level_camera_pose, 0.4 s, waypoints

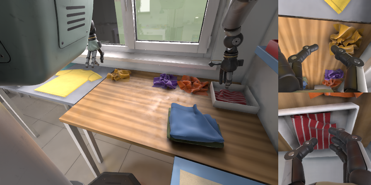R 476 396 619, 16 98 -8, 35 2 94, 31, tips 0 -26 145, 23 17 149, 0 23 146, -23 18 149. L -289 320 837, 10 99 -3, 35 0 94, 28, tips 0 24 145, 23 -102 129, 0 -22 146, -23 -103 129. Base. Camera 482, -3 58 82, 100 5 0
R619599405516598492535502594031t500500500i500500500m500500500r500500500 L428580459510599497535500594028t500500500i500500500m500500500r500500500 B500500500

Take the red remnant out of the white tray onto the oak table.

R621599406516598492535502594030i500586480r500585481 Li500501500
